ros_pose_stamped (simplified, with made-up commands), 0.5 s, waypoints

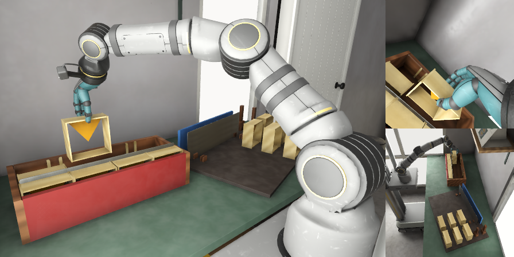R 615 216 249, 0 1 -100, 100 0 0, 38, tips 13 14 105, 20 65 106, 5 64 105. Base. Camera -74 408 428, 74 -60 -30, -63 -78 2
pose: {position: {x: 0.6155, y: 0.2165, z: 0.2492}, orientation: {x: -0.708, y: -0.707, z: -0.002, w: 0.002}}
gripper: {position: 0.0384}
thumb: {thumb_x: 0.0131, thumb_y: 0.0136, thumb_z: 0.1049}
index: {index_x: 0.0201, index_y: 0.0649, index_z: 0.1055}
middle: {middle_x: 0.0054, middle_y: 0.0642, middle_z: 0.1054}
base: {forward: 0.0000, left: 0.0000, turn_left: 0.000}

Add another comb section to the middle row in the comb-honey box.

pose: {position: {x: 0.6192, y: 0.2200, z: 0.1814}, orientation: {x: -0.702, y: -0.711, z: 0.009, w: 0.030}}
gripper: {position: 0.0239}
thumb: {thumb_x: 0.0131, thumb_y: 0.0205, thumb_z: 0.1043}
index: {index_x: 0.0200, index_y: 0.0629, index_z: 0.1050}
middle: {middle_x: 0.0054, middle_y: 0.0597, middle_z: 0.1045}
